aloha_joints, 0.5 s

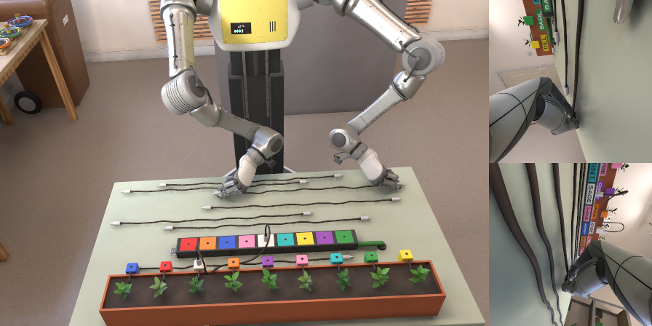R joints 69 10 -127 98 45 -112 107, 479 -136 16, -2 -85 -53, 100 -2 0, 0, tips 16 38 136, 17 60 137, 7 47 69, -11 45 61. L joints 53 52 -124 106 3 -99 93, 480 438 13, 1 85 -53, -100 1 -1, 0, tips 16 -37 136, 17 -60 137, 7 -48 68, -11 -46 60. Torso joints 802. Base. Camera 1483 -14 995, -76 -3 -65, 1 100 -6
[0.928, 0.910, -2.168, 1.844, 0.061, -1.733, 1.627, 0.00, 0.016, -0.037, 0.136, 0.017, -0.060, 0.137, 0.007, -0.048, 0.068, -0.011, -0.046, 0.060, 1.204, 0.175, -2.221, 1.705, 0.792, -1.953, 1.873, 0.00, 0.016, 0.038, 0.136, 0.017, 0.060, 0.137, 0.007, 0.047, 0.069, -0.011, 0.045, 0.061, 0.802, 0.000, 0.000, 0.000]

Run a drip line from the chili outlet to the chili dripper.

[0.988, 1.025, -2.049, 2.076, 0.070, -1.576, 1.753, 0.00, 0.020, -0.066, 0.125, 0.022, -0.033, 0.126, 0.007, -0.049, 0.067, -0.011, -0.046, 0.060, 1.333, 0.583, -2.219, 2.120, 0.526, -1.712, 2.023, 0.00, 0.021, 0.073, 0.121, 0.024, 0.026, 0.120, 0.007, 0.048, 0.068, -0.011, 0.046, 0.060, 0.803, 0.000, 0.000, 0.000]
